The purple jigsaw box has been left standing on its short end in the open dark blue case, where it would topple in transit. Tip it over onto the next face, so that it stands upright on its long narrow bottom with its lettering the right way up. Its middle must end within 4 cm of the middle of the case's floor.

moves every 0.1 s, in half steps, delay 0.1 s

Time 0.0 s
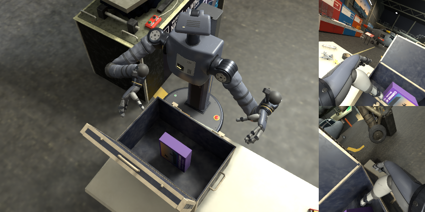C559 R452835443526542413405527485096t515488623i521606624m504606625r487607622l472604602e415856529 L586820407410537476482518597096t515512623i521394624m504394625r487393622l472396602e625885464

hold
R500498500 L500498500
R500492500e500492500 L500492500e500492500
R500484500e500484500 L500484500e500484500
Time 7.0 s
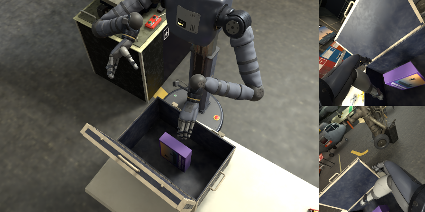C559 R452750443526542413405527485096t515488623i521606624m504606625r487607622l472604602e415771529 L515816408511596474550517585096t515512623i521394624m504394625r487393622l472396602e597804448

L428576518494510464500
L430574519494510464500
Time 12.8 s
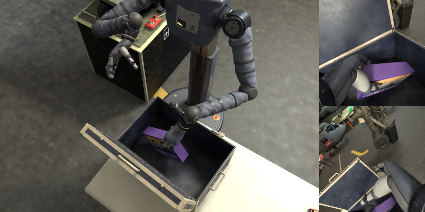C559 R452750443526542413405528485096t515488623i521606624m504606625r487607622l472604602e415771529 L500849408475595521564499577050t515485624i521421625m504421625r487421621l473422609e599807453

L559542453515502521500
L561550454515500519500r501503500l499502500
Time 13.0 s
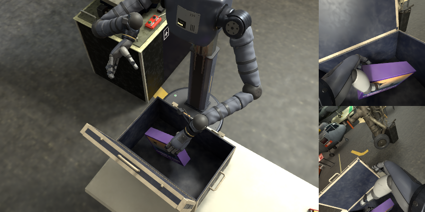C559 R453750443526542413405527485096t515488623i521606624m504606625r487607622l472604602e415771529 L506853402468591527565500576050t515486624i521421625m504421625r487421621l473422609e603805452

L558556455513498516500
L553560460513500516500
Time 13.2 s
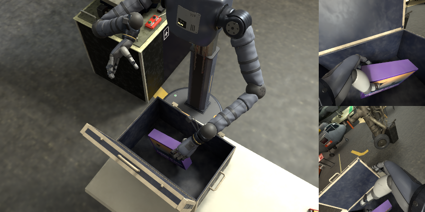C559 R453750443526542413405527485096t515488623i521606624m504606625r487607622l472604602e415771529 L512859397462587532564500577050t514486624i521421625m504421625r488421622l472422609e605804452

L542554467512500514500
L533544475508500512500
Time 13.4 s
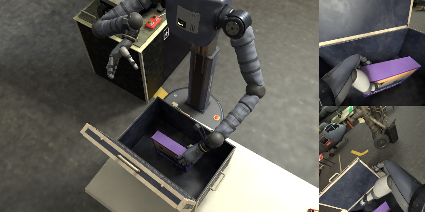C559 R452750443526542413405527485096t515488623i521606624m504606625r487607622l472604602e415771529 L517865393457583536564500577050t514486624i521421625m504421626r488421622l472422609e603805452

L521534483505500509500
L514524490503500505500t500476495m501507498l502503500
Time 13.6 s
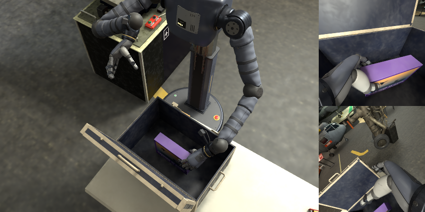C559 R452750443526542413405527485096t515488623i521606624m504606625r487607622l472604602e415771529 L520869391454580538564501577050t514486624i521421625m504421626r488421622l471422609e601806453

L507512497
hold
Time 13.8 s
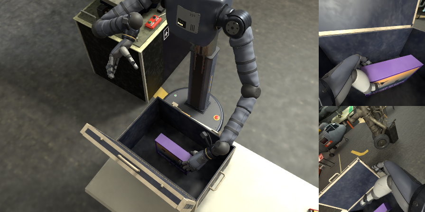C559 R452750444526542413405527485096t515488623i521606624m504606625r487607622l472604602e415771529 L520869391453579539564501577050t516486624i522421625m505421625r488421622l473423609e599806452

hold
hold
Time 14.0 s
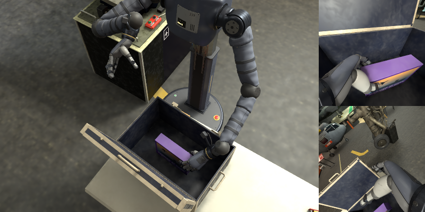C559 R452750444526542413405527485096t515488623i521606624m504606625r487607622l472604602e415771529 L520869391453579539564501576050t516486624i522421625m505421625r488421622l473423609e599806452

R501500496 L502522498t499488499i499506500m500503500r500502500l500501500
L502530500t499500500i499500500m500499500r500499500l500499500
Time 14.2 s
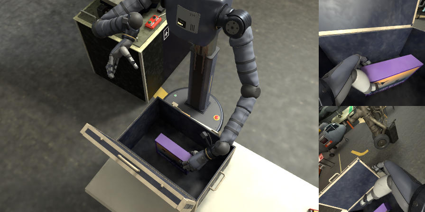C559 R452750444526542413405527485096t515488623i521606624m504606625r487607622l472604602e415771529 L520870391453579538564501576050t517486624i522421625m505421625r488421622l473424609e599806452

L502524502t499501500i500498500m500498500r500498500l500498500
L500510500t499502500i500497500m500497500r500497500l500496500
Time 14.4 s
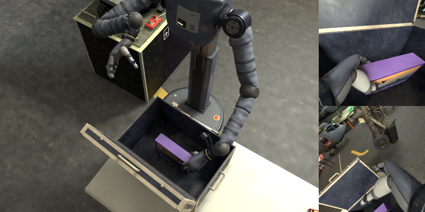C559 R452750443526542413405527485096t515488623i521606624m504606625r487607622l472604602e415771529 L520872391453580538564501577053t516488624i521420625m505420625r488420622l473423609e598807453

L500500500500500500500t499503500i501497500m500497500r500496500l500496500
L500490502t499508500i500493500m500493500r500492500l500490500
